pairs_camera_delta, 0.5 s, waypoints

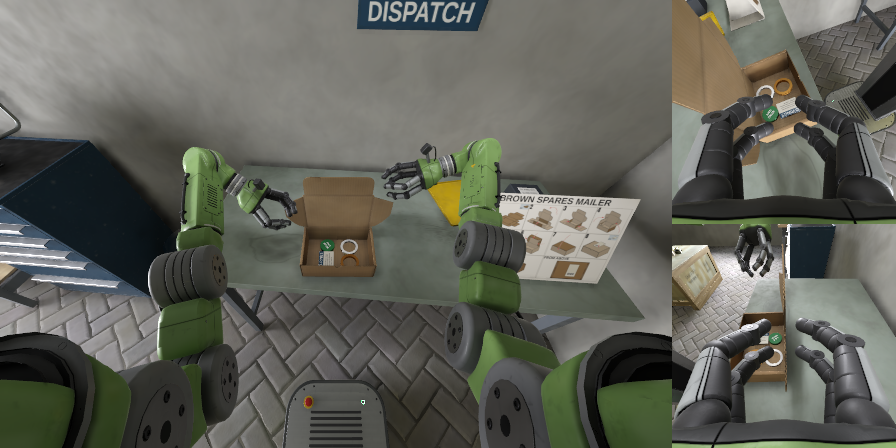R 163 -120 689, -91 26 33, 2 -76 65, 26, tips 18 -21 146, 18 21 147, -18 21 147, -18 -21 147. L -144 -19 670, 75 52 40, -34 83 -44, 24, tips 18 20 146, 18 -21 146, -18 -20 146, -18 20 146. Base. Head 0 50. Camera 736, 0 -64 -77

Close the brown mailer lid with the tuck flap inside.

R: position x=-1 y=-1 z=+0 rotation rx=+0.0 ry=-0.1 rz=+0.0 grip=-1 thumb thumb_x=+0 thumb_y=+1 thumb_z=+0 index index_x=+0 index_y=+0 index_z=+0 middle middle_x=+0 middle_y=-1 middle_z=-1 ring ring_x=+0 ring_y=+0 ring_z=+0 | L: position x=-10 y=-101 z=+20 rotation rx=-13.5 ry=-1.1 rz=-22.5 grip=+2 thumb thumb_x=+0 thumb_y=+1 thumb_z=+1 index index_x=+0 index_y=-1 index_z=+1 middle middle_x=+0 middle_y=-1 middle_z=+1 ring ring_x=+0 ring_y=+1 ring_z=+1 | base forward=+0 left=+0 turn_left=+0.0
